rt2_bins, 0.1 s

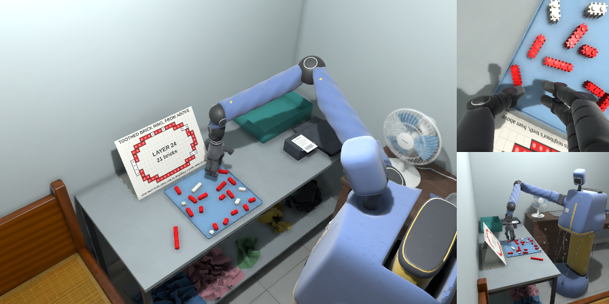R 803 -215 836, 0 1 -100, -24 97 1, 30, tips 0 -27 177, 15 25 178, -15 25 178. Base. Camera -61 921 2320, 41 -59 -69, -80 -60 3

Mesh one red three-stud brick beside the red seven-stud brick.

0 130 120 128 128 128 117 205 128 128 128 128 128 128 128 128 128 128 128 128
